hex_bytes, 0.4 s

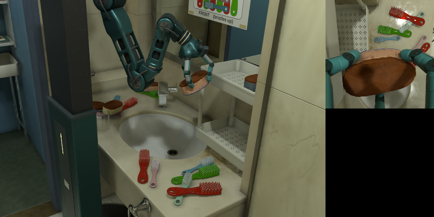R 143 477 1245, 23 96 -15, -97 23 -4, 80, tips 0 -46 153, 41 24 153, -44 25 153. Base. Camera 855, 1 43 90, 100 -3 0

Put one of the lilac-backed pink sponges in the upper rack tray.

7E74F766B87F85E85E8DC8008008008047F77FA8037F47F7800800800
